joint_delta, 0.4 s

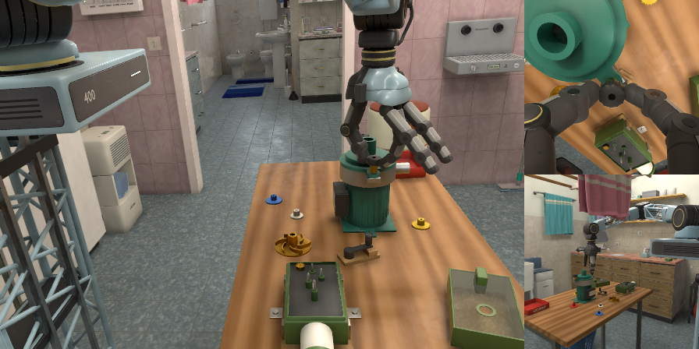R joints 41 77 74 114 -85 71 111, 641 111 189, 0 -1 -100, 76 -65 0, 22, tips 0 -24 176, 30 126 155, 0 22 179, -30 126 156. Torso joints 677. Base. Camera 486 -658 488, -8 92 -39, 100 6 -7

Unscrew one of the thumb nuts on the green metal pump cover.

R505512509503489508115485t500513495i500500500m500478491r500500500 T501 B500500500
